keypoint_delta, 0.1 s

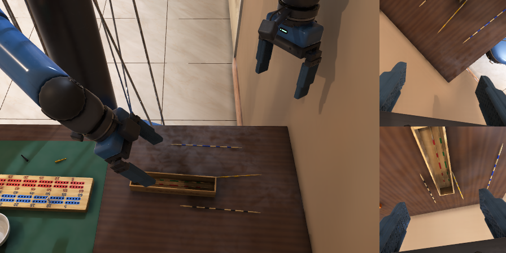R -81 641 406, 63 78 -6, 9 0 100, 94. L 180 507 509, -3 98 -20, -59 14 80, 94. Camera 753, 0 79 61, 100 0 0

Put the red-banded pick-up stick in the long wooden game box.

done
